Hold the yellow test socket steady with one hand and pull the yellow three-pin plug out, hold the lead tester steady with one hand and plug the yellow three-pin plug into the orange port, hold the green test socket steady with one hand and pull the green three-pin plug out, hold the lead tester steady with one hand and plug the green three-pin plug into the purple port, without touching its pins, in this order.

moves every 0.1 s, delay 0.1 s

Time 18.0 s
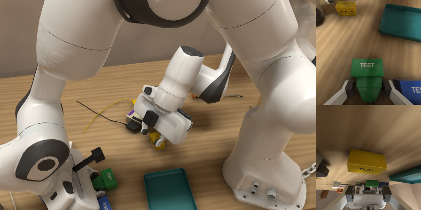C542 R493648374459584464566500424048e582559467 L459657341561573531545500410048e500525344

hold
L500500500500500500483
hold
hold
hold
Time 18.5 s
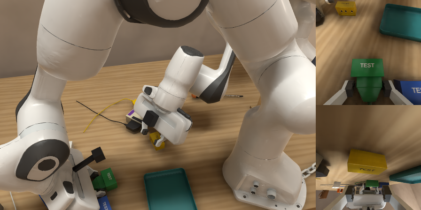C542 R493648374459584464566500424048e582559467 L459657341561573531545500410044e500525344

hold
hold
R500500500500500500524 L500494500
L499486500
L491475499
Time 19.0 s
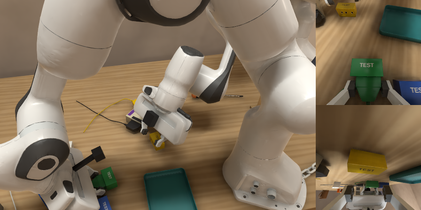C542 R493648374459584464566500424051e582559467 L459656341561573531545500410041e501524344

L483468499
L470468498
L460472497
L456475496
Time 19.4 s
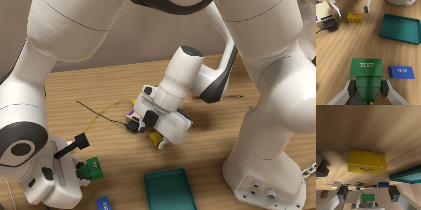C542 R493648374459584464566500424072e582559467 L449642341561574530544500410041e504521345

L454474496
L454474496
L458473498
L473468503500498500500
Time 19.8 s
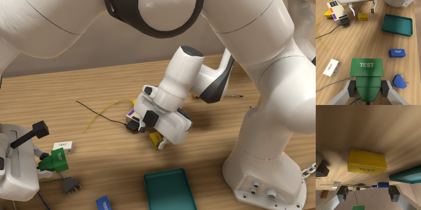C542 R493648374459584464566500424072e582559467 L430630339561573530544500410041e498528343

L492464508500497500500
L516467513501496500500
L536476517501495499500
L545485519500495500500
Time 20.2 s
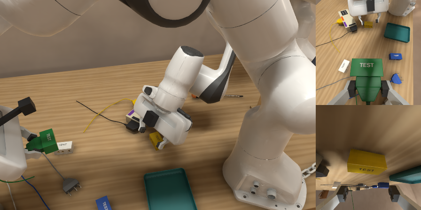C542 R493648374459584464566500424072e582559467 L430616343560573533549500413041e501525344

L547491520500495500500
L548496520500495500500
L548499519500495500500
L547504519500495500500
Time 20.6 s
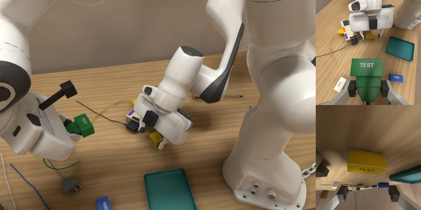C542 R493648374459584464566500425072e582559467 L451613352556573538556500417041e517509347

L545511518500495500500
L540523517500496500500
L534534514500497500500
L528542511500497500500
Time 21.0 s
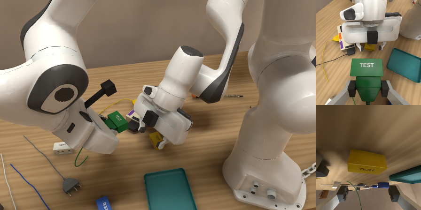C542 R493648374459584464566500424072e582559467 L468619359554573542561500421041e530502349

R499501500 L524544510500497500500
R496504497 L523545509499497500500
R493508494 L521544508
R493512493 L514540506500499500500e476515499
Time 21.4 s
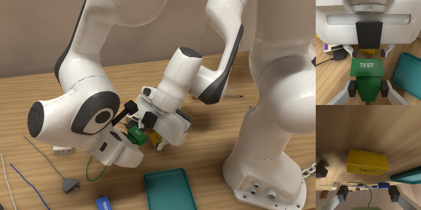C542 R491649373459584464566500425072e582561467 L481640364552573544565500424041e524504350

R493513493 L507534503500499500500
R494511494 L502524500
R496508496 L500515500
hold
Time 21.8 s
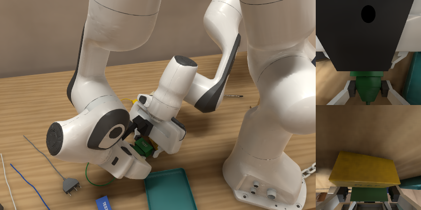C542 R488654371459584465566500425072e582570465 L483654365552573545566500425041e514511350

L500501500
hold
L500500500
R500500500500500500472
hold
